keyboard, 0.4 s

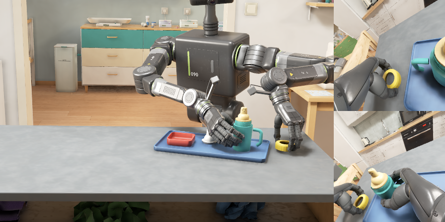R 253 473 1555, 85 47 -24, -28 0 -96, 53, tips 16 11 124, 22 79 125, 4 79 125, -12 76 122, -27 75 109. L 400 506 1559, 0 100 0, -44 0 90, 56, tips 16 -10 124, 24 -81 125, 7 -81 125, -10 -43 56, -22 -41 51. Base. Camera 530, 1 25 97, 100 -2 0

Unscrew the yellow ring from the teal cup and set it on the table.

R> x15 L> f4 x15
